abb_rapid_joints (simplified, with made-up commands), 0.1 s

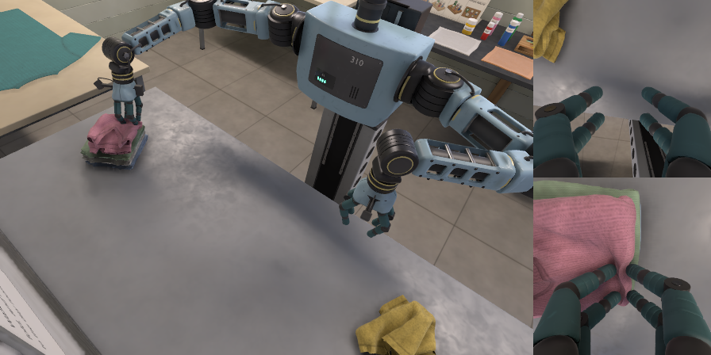R joints 76 79 -86 78 -84 72 -40, 474 -516 79, 14 10 -99, -79 -59 -17, 10, tips 19 -14 130, 19 12 130, -19 13 131, -19 -9 129. L joints 85 74 -81 129 -89 94 -25, 371 259 166, 0 0 -100, 17 -99 0, 44, tips 18 30 131, 19 -30 131, -19 -30 131, -19 31 131. Torso joints 680. Base. Camera 888 328 787, -56 -38 -74, -64 77 9
T_ROB_R: MoveAbsJ [75.7,79.5,-86.2,77.7,-84.0,71.9,-40.2], v10, fine, tool0;
T_ROB_R: g_MoveTo 9.7;
T_ROB_R: Set_thumb [18.7,-13.9,130.4];
T_ROB_R: Set_index [18.6,12.0,130.3];
T_ROB_R: Set_middle [-18.6,13.1,130.9];
T_ROB_R: Set_ring [-18.6,-9.1,129.4];
T_ROB_L: MoveAbsJ [84.6,73.6,-80.8,129.0,-89.0,94.2,-24.8], v10, fine, tool0;
T_ROB_L: g_MoveTo 43.8;
T_ROB_L: Set_thumb [18.3,29.9,130.8];
T_ROB_L: Set_index [18.6,-30.1,130.8];
T_ROB_L: Set_middle [-18.6,-30.1,130.8];
T_ROB_L: Set_ring [-18.6,30.8,130.6];
Set_torso [679.8];
Set_base [0.0,0.0,0.0];

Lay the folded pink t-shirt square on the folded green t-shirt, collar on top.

T_ROB_R: MoveAbsJ [75.8,79.3,-86.2,77.7,-84.2,71.9,-40.0], v10, fine, tool0;
T_ROB_R: g_MoveTo 17.4;
T_ROB_R: Set_thumb [18.7,-18.9,131.3];
T_ROB_R: Set_index [18.6,18.0,131.3];
T_ROB_R: Set_middle [-18.6,18.1,130.9];
T_ROB_R: Set_ring [-18.6,-18.1,131.4];
T_ROB_L: MoveAbsJ [84.6,73.5,-80.8,128.9,-89.0,94.2,-24.8], v10, fine, tool0;
T_ROB_L: g_MoveTo 43.6;
T_ROB_L: Set_index [18.6,-29.9,130.9];
T_ROB_L: Set_middle [-18.6,-29.7,130.7];
T_ROB_L: Set_ring [-18.6,31.2,130.7];
